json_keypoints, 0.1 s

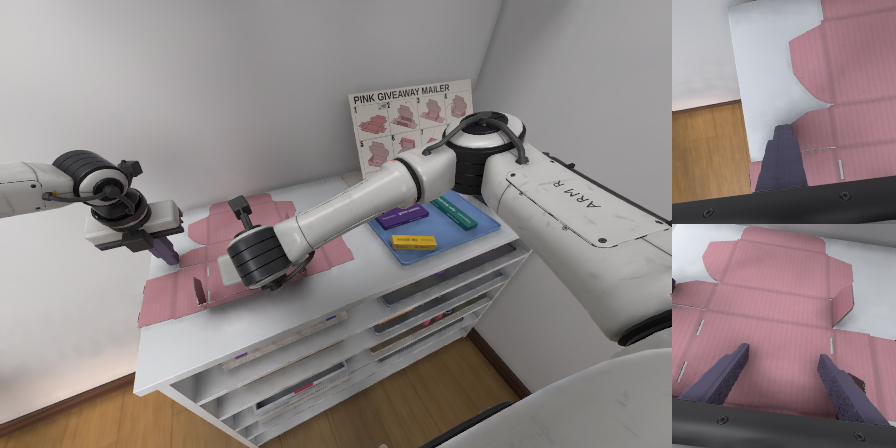R 527 -21 18, 64 0 -77, 0 -100 0, 92. L 619 172 18, 29 2 -96, 1 -100 -2, 0. Base. Head -22 42. Camera 145 -31 446, 69 -28 -67, -37 -93 0
{"right": {"points": [450.3, -20.8, 110.5, 527.0, 35.6, 18.3, 527.2, -76.8, 18.3]}, "left": {"points": [584.0, 169.8, 132.7, 619.3, 162.0, 17.8, 619.1, 182.0, 18.2]}, "base": [0.0, 0.0, 0.000], "head": [-0.384, 0.734]}

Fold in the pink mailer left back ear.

{"right": {"points": [451.9, -21.3, 97.0, 525.9, 35.2, 2.7, 526.3, -77.3, 2.7]}, "left": {"points": [586.0, 164.3, 143.9, 621.0, 154.2, 29.1, 621.0, 174.7, 29.1]}, "base": [0.1, 0.0, 0.000]}
